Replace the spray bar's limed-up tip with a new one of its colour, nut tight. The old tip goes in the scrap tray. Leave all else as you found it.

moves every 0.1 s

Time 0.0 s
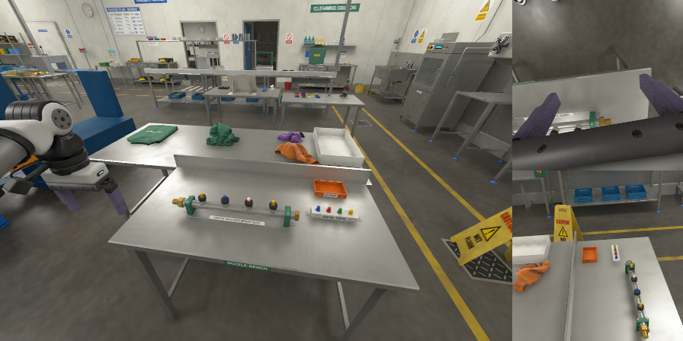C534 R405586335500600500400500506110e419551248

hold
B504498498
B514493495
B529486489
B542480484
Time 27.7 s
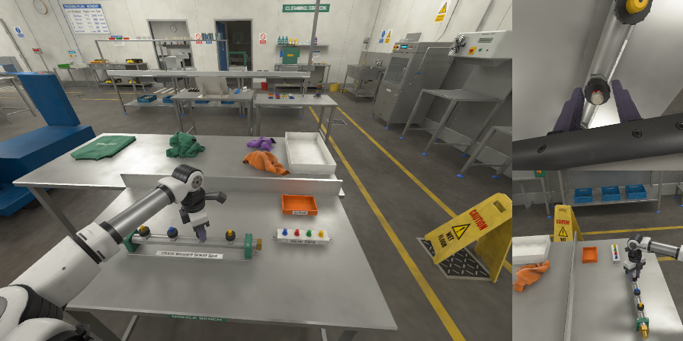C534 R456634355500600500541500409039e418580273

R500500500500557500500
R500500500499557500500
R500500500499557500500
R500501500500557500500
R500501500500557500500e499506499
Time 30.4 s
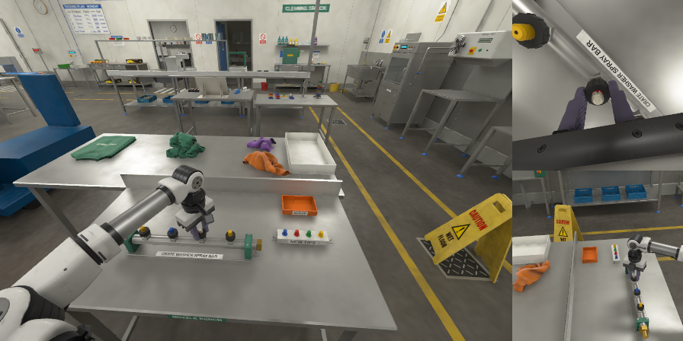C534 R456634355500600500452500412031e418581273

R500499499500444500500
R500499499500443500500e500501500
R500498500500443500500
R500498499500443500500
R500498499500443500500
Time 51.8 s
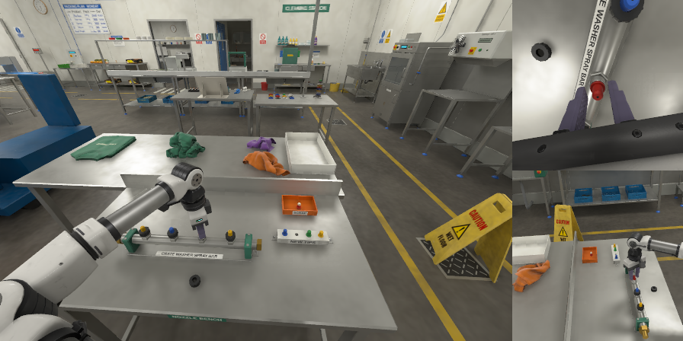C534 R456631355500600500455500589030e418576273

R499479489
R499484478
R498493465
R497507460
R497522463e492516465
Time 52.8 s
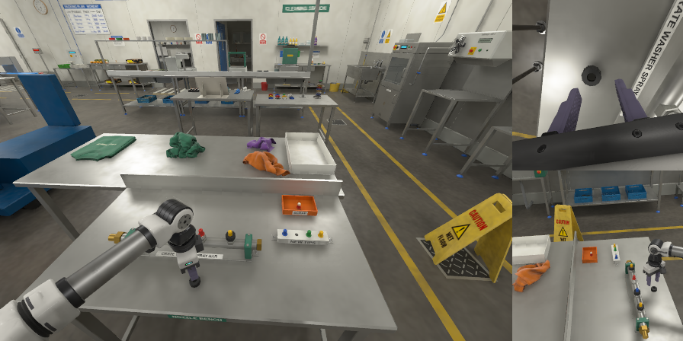C534 R454645329500600500455500589048e413583248

hold
R500502498
R500500500
hold
R500501500
R500509500
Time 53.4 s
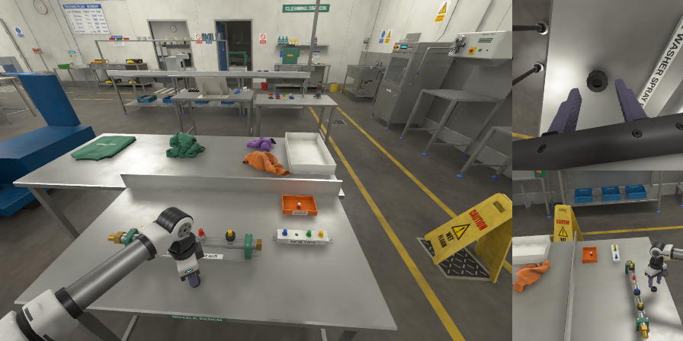C534 R454647327500600500455500589048e413584246

R500518500
R500520500
R501516500
R500510500
R500507500
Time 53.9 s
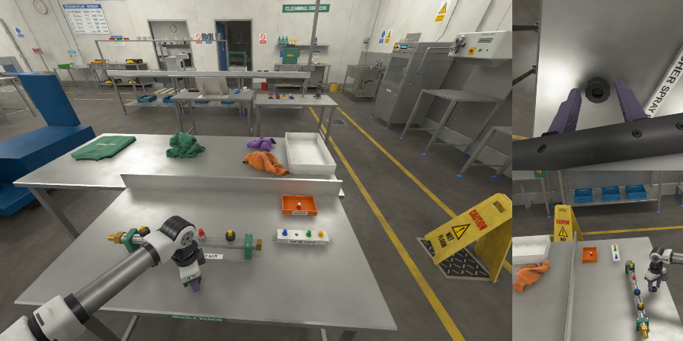C534 R454655327500600500455500589048e413588246

hold
hold
R500500500
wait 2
R500500500500500500460
R500500500500500500460
R500500500500500500460
hold
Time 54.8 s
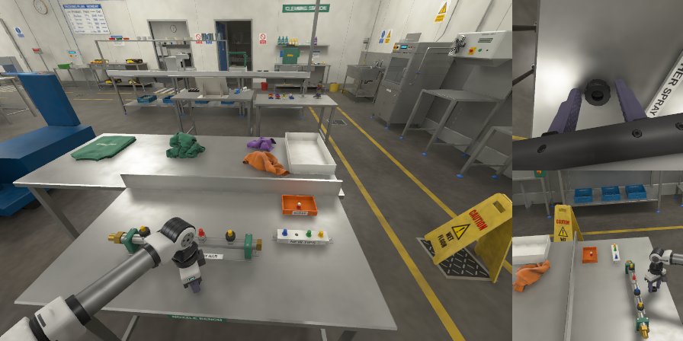C534 R454656327500600500455500589044e414588246

R500500500500500500460
R500500500500500500469
hold
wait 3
R500496500500499500500
R500490501500497500500
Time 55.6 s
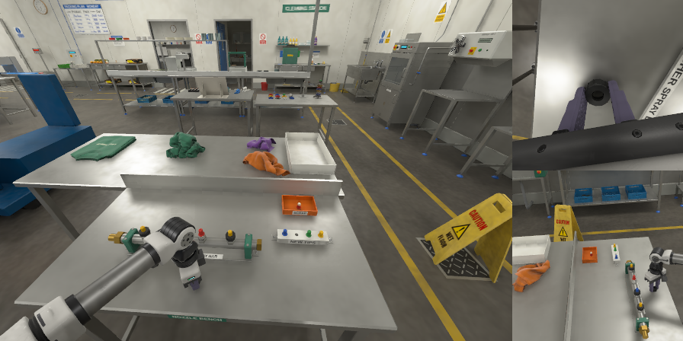C534 R454655327500600500454500589031e414588246

R501477506500495500500
R501465512500493500500
R501458520500492500500
R501457525500492500500
R502457528500493500500
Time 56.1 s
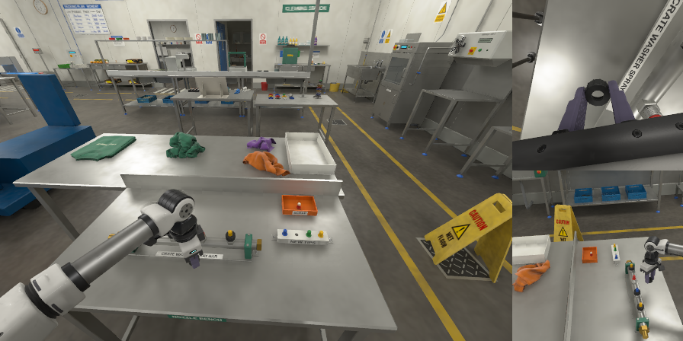C534 R455637336500600500443500582031e414580253

R502458529500493500500e505482529
R503466532500493500500
R503476534500492500500
R502488534500494500500
R501497530500496500500
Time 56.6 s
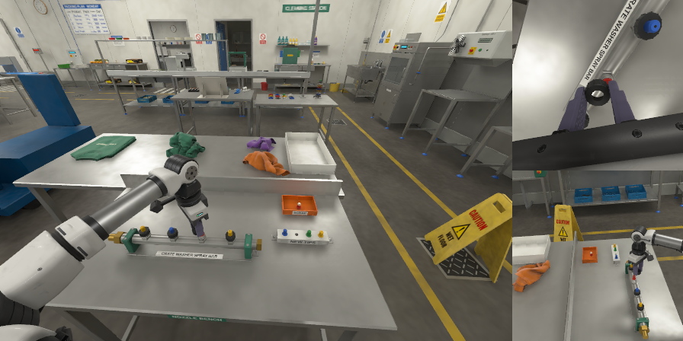C534 R456624352500600499434501575031e417572269

R501501519
R500501507501499501500
R500500501
hold
R500500500
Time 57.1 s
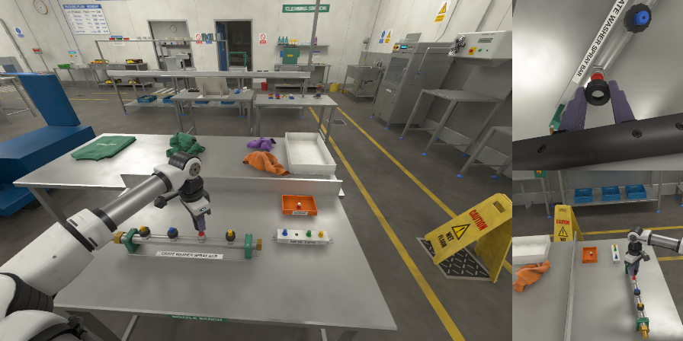C534 R456624355500600500433500574031e418572273

R499504499
R499510499
R499513499
R500513499
R500511500
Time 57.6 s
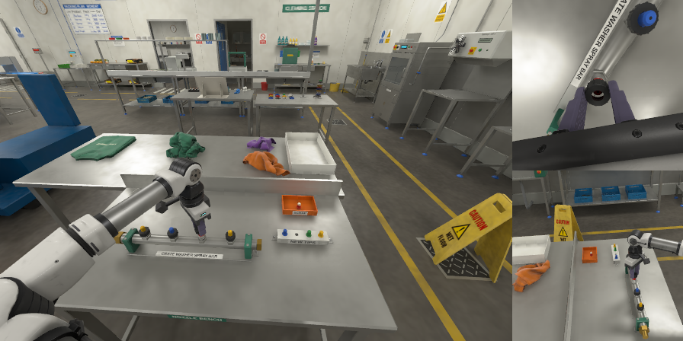C534 R456629355500600500433500574031e418574272

R500512500500499500500
R500513500
R500514500
R500510500
R500505500
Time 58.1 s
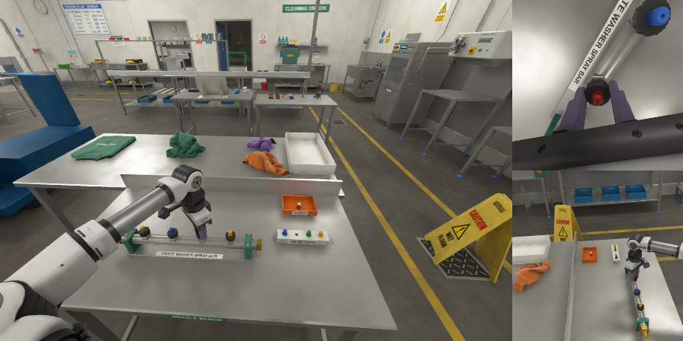C534 R456634355500600500433500574031e418577273

hold
hold
R500503500500523500500
R500503500500546500500
R500503500500558500500e500508501
R500503500500559500500
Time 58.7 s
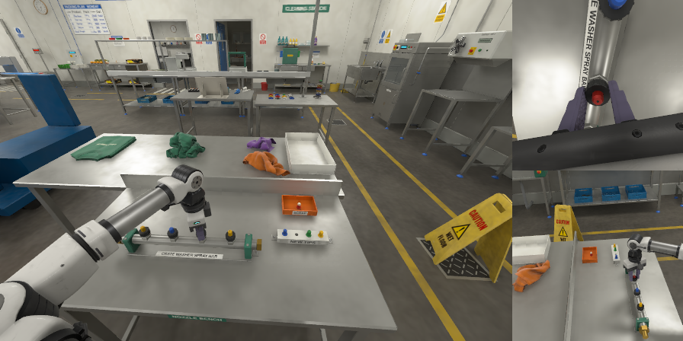C534 R456634355500600500476500597031e418578273

R500503500500560500500
R500503499500560500500
R500503499500560500500
R500503499500559500500
R500503499500559500500
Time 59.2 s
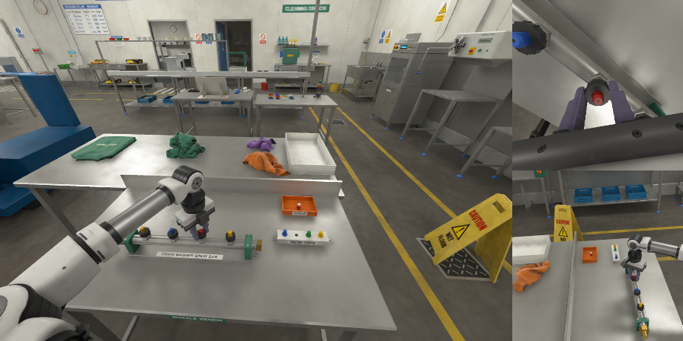C534 R456635355500600500571500571031e418579273

R500503499499560500500e500505500
R500503499499560500500
R500503499499560500500
R500503499499559500500
R500503499499559500500
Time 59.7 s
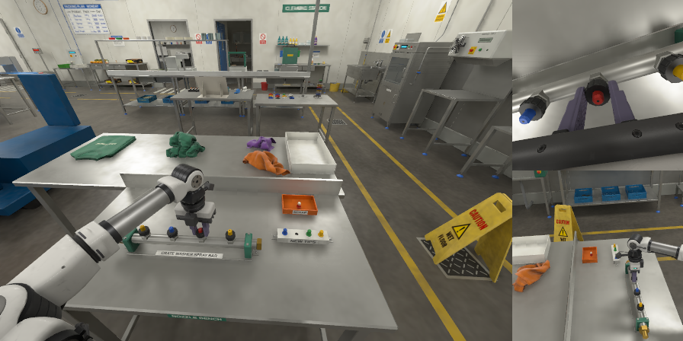C534 R456633355500600501597500476031e418579273

R499503499499560500500
R499503499499560500500
R499503499500559500500
R499503499500559500500
R499503499500560501500
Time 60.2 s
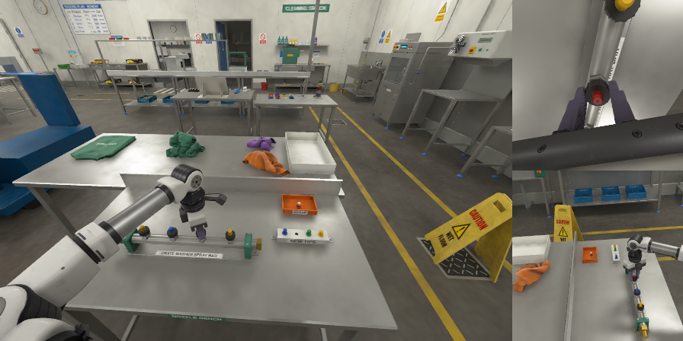C534 R456633355501600501530500405031e418579273

R499503500500560501500
R499503500500560501500e500505501
R499503500500559501500
R499503500500559500500
R499503500500559500500
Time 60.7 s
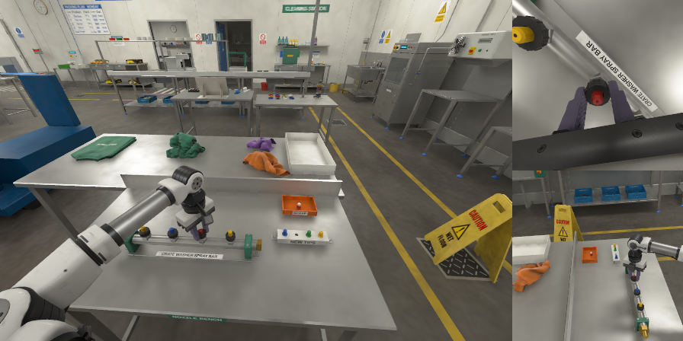C533 R456635355500600500434501425031e418581273

R499503501500560500500
R499503501500560500500
R500503501500560501500
R500503501500556500500e500504501
R500503501500537500500
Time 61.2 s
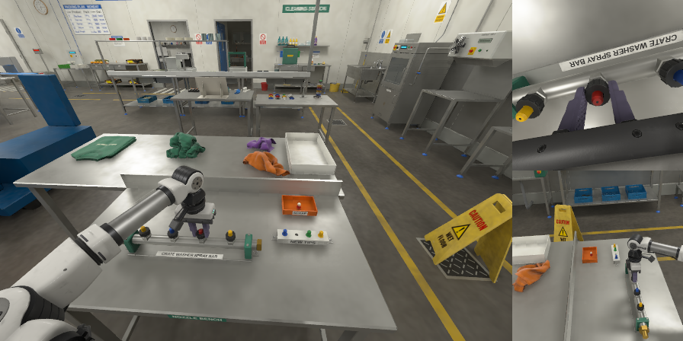C533 R456635355500600500400500508031e418581273

hold
hold
hold
R500503501500501500510
R500503501500501500509
hold
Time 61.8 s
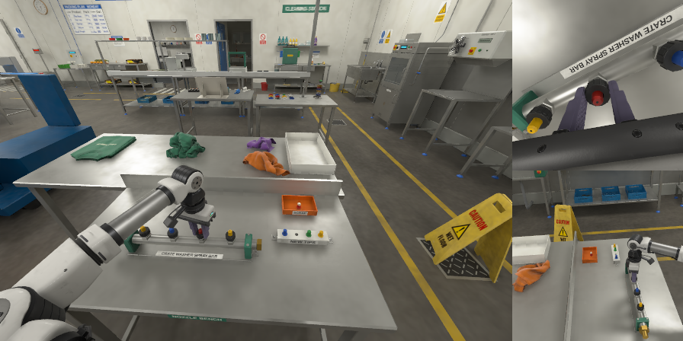C533 R456634355500600500405500531031e418581273

hold
hold
hold
R500499499500487500500
R500499500500465500500
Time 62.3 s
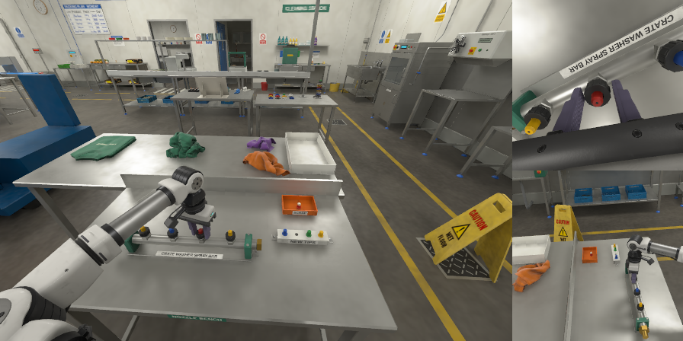C534 R456635355500600500403500525040e418581273

R500500500500448500500
R500500500500441500500
R500500500500440500500e500502501
R500500500500440500500
R500500500500441500500
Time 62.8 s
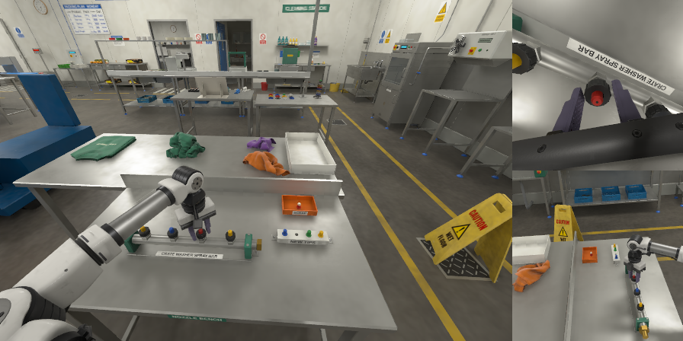C534 R456635355500600500425500434040e418581273

R500500500500441500500
R500499500500440500500
R500500500500440500500
R500500500500440500500e500500500
R500500500500441500500
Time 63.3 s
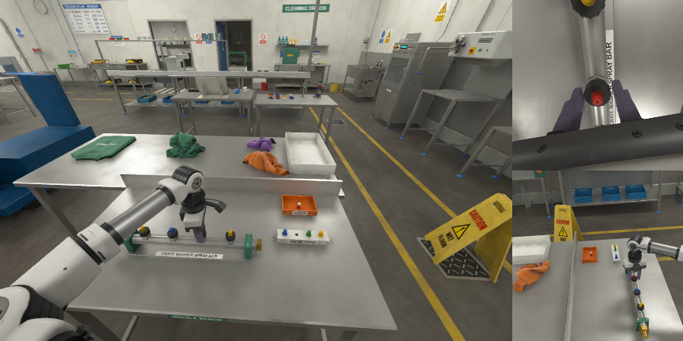C534 R456635355500600500519500402040e418580273

R500499500500441500500
R500499500500440500500e500500500
R500500500500440500500
R500500500500440500500
R500500500500441501500
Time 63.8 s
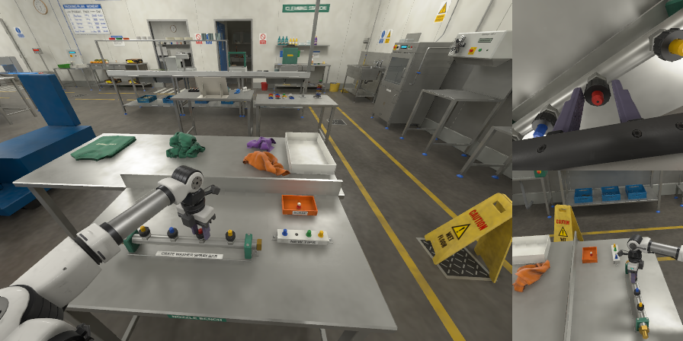C534 R456635355501600500594500467040e418580273

R500500500500441501500
R500500500500440500500e500500500
R500500500500440500500
R500500500500440500500
R500499500500441500500
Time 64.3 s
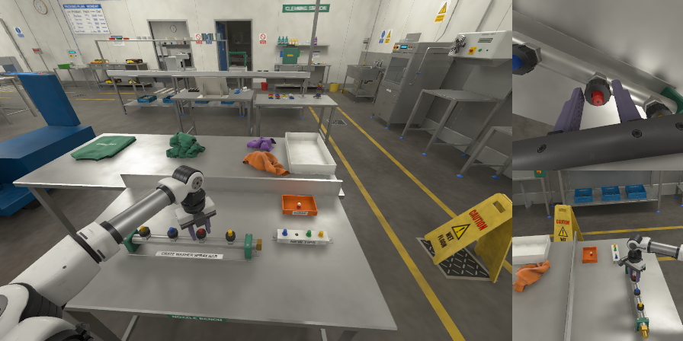C534 R456635355500600500576500565040e418579273

R500499500500440500500e500500500
R500500500500440500500
R500500500500440500500
R500500500500441501500
R500500500500441501500
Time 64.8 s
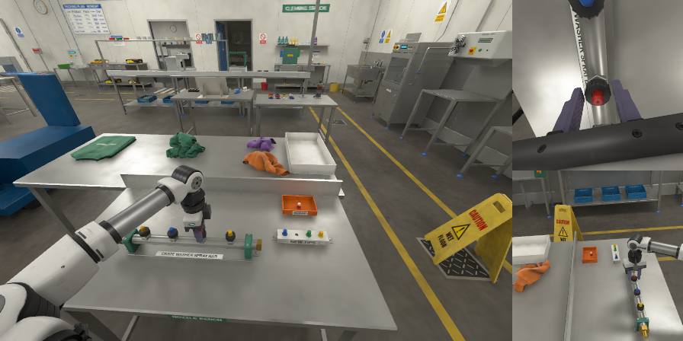C534 R456635355500600500482500598040e418578273

R500500500500441500500e500500500
R500500500500453500500
R500500500500475500500
R500499500500492500500
R500500500
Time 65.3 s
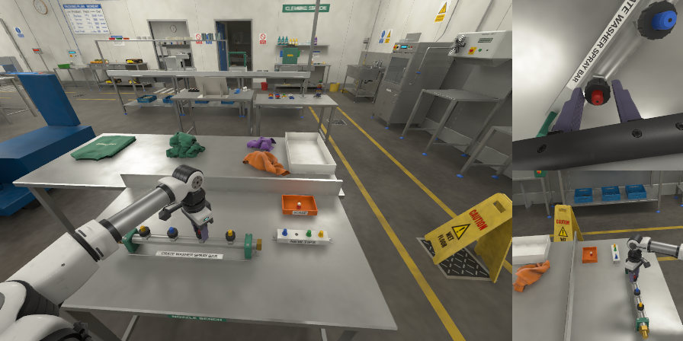C534 R456634355500600500427500568040e418577273

R500500500500500500461
hold
hold
hold
hold
hold
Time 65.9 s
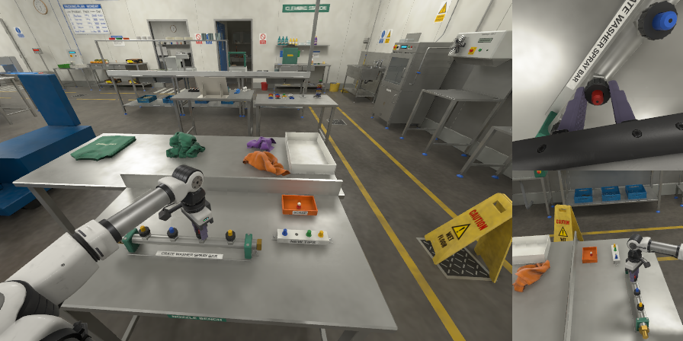C534 R456634355500600500427500568031e418577273

R500500500500512500500
R500500500500534500500
R500500500500552500500
R500500500500558500500
R500500500500559500500
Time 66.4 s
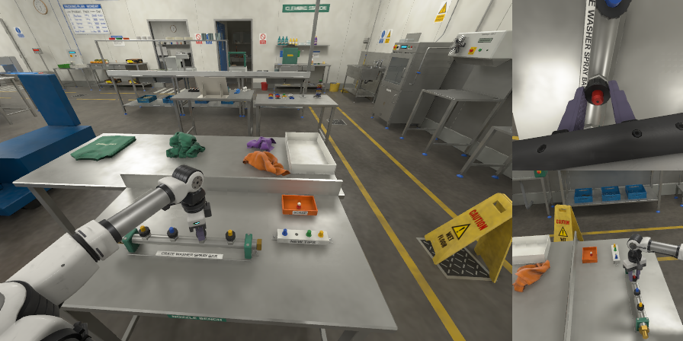C534 R456634355500600500479500598031e418577273

R500500500500559500500
R500500500500559500500e500507501
R500500500500559500500
R500500500500559500500
R500500500499559500500
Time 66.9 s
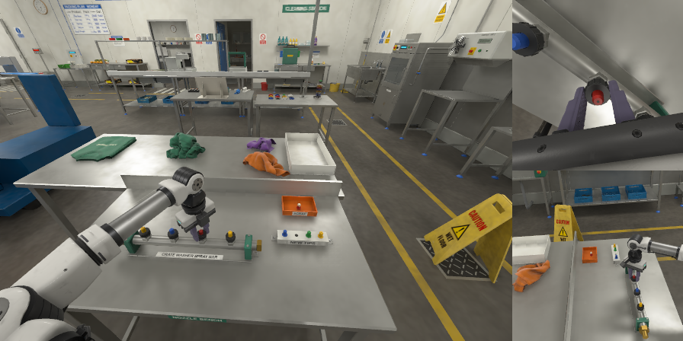C534 R456636355500600500573500568031e418580273

R500500500499559500500
R500501500500559500500
R500501500500559500500e500505500
R500501500500559500500
R500501500500559500500
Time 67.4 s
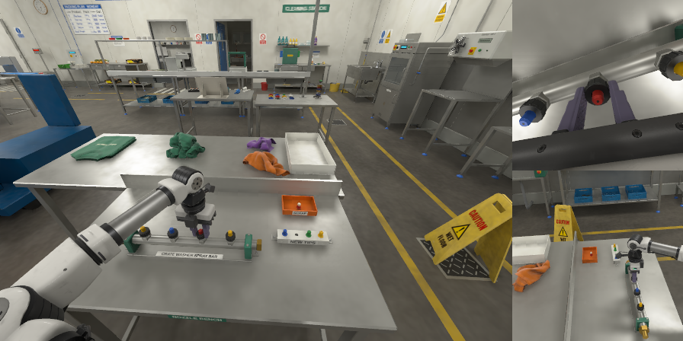C534 R456635355500600500596500473031e418581273

R500501500500559500500
R500501500500559500500
R500501500500559500500
R500501500500559500500
R500501500500559500500
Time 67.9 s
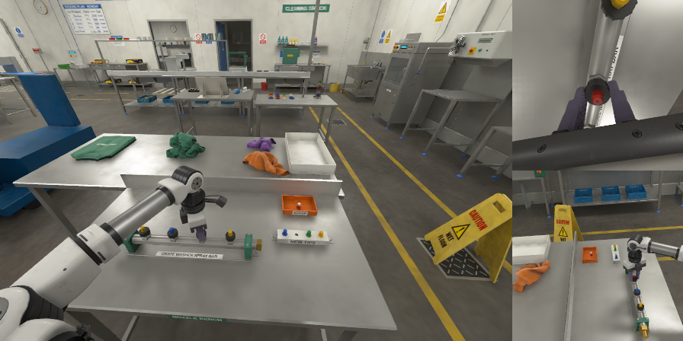C534 R456635355500600500526500404031e418580273

R500501500500559500500e500505501
R500501500500559500500
R500501500500559500500
R500501500500559500500
R500501500500558500500
